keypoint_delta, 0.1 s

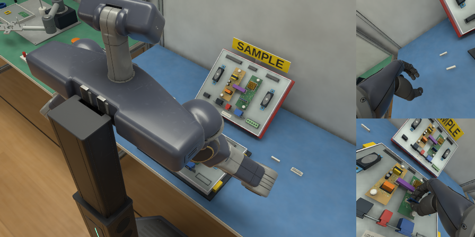R 94 1113 851, 4 100 3, 66 -5 75, 4, tips 15 36 124, 24 55 125, 6 55 125, -10 43 56, -22 41 51. L -207 1025 1199, 0 100 0, -45 0 -89, 30, tips 15 -25 125, 23 -69 125, 7 -69 126, -10 -40 66, -21 -39 59. Base. Camera 1978, 1 73 68, 100 -1 0

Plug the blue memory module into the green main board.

R500500500496500496504500504t500498500i500503500m500503500r500500500l500500500 L500500500498500496502500504t500500500i500500500m500500500r500500500l500500500 B500500500
